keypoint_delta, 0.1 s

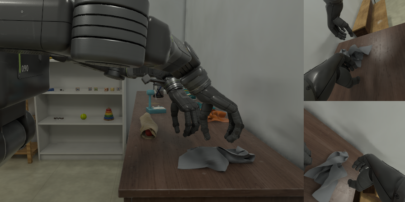R 177 206 620, 0 100 0, 100 0 1, 38, tips 15 20 124, 21 74 125, 4 74 125, -12 74 121, -28 76 109. L 103 245 780, 0 100 0, -62 0 79, 26, tips 15 -26 125, 21 -67 126, 4 -67 125, -12 -68 122, -28 -70 109. Base. Camera 1108, 0 18 98, 100 -1 0

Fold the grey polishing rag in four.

R481506497496499490503499510t500500500i500500500m500500500r500500500l500500500 L505502499499499504499499493t500500500i500500500m500500500r500500500l500499500 B500500500
